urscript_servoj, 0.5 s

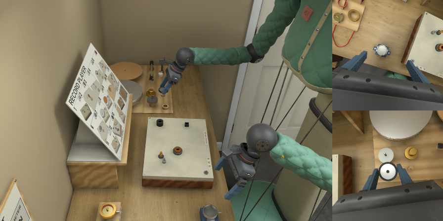R joints -5 32 -12 119 19 -78 24, 626 -328 937, 48 0 -88, 1 -100 0, 51. L joints -15 30 -1 135 22 -91 21, 515 340 1009, 42 0 -91, 0 -100 0, 110. Torso joints 943. Base. Camera 819 925 1790, -13 -77 -62, -99 14 4
servoj([-0.0788, 0.5502, -0.2071, 2.0809, 0.3304, -1.3694, 0.4146]) # right
rq_move(137) # right
servoj([-0.2588, 0.5198, -0.0246, 2.3525, 0.3762, -1.5826, 0.3748]) # left
rq_move(0) # left
set_torso([0.943])
set_base([0.000, 0.000, 0.0000])

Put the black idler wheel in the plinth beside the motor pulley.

servoj([0.0435, 0.4763, -0.3921, 2.0706, 0.3241, -1.4071, 0.3128]) # right
rq_move(160) # right
servoj([-0.2605, 0.5199, -0.0236, 2.3539, 0.3766, -1.5818, 0.3748]) # left
